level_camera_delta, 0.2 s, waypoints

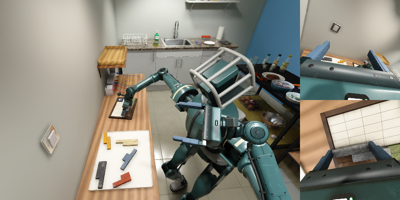R -218 835 970, -34 94 4, 11 0 99, 102. L 99 343 348, -96 7 29, 24 -39 89, 110. Base. Camera 880, 0 60 80, 100 -1 0

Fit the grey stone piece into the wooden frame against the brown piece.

R501509500500500500492 L500500500 B500500500
